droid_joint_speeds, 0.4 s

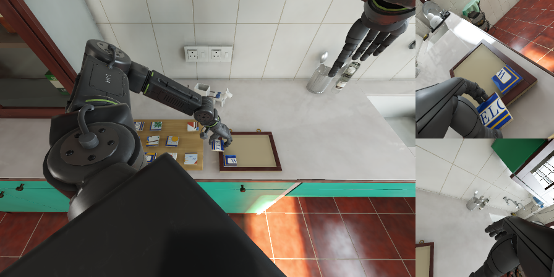R joints 137 -1 -116 80 105 -67 75, 529 93 467, 0 0 -100, 100 0 0, 81, tips 13 -10 103, 18 89 104, 3 90 105, -11 90 102, -24 88 86. L joints 81 72 -120 110 71 -30 2, 407 302 60, -16 14 -98, -72 67 21, 52, tips 13 -6 105, 20 -71 105, 6 -71 105, -8 -34 51, -18 -34 46. Torso joints 812. Base. Head 46 55. Camera 104 54 658, 40 41 -82, 72 -70 0

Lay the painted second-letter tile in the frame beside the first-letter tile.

[0.00, 0.00, 0.00, 0.00, 0.00, 0.00, 0.00, 0.00, 0.000, 0.000, 0.000, 0.000, 0.000, 0.000, 0.000, 0.000, 0.000, 0.000, 0.000, 0.000, 0.000, 0.000, 0.000, -0.38, -0.16, 0.40, 0.20, -1.12, -0.52, 1.99, 0.53, 0.000, 0.000, 0.000, 0.000, 0.000, 0.000, 0.000, 0.000, 0.000, 0.000, 0.000, 0.000, 0.000, 0.000, 0.000, 0.000, 0.000, 0.000, 0.000, 0.00, 0.00]
